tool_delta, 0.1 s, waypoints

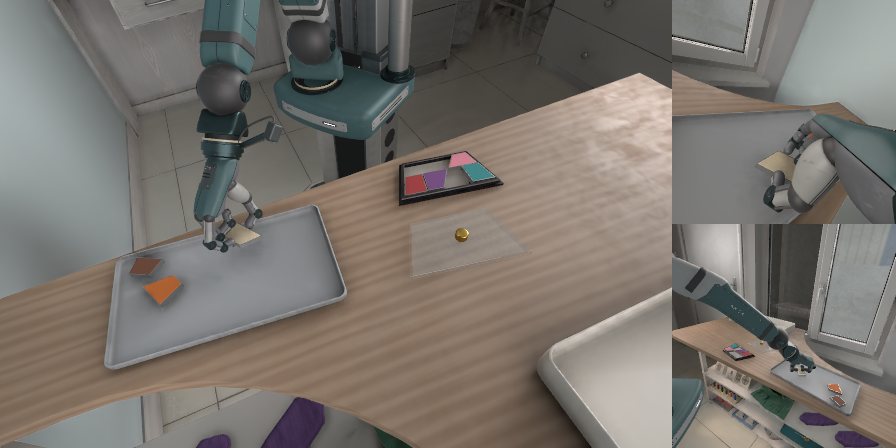R -203 486 367, 23 96 -18, -58 -1 -81, 17, tips 17 24 107, 17 68 108, 6 44 69. Base. Camera 530, -7 78 62, 100 9 0

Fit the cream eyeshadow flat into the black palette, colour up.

R553409496506501483485t500502499i500497498m500500498 B500500500
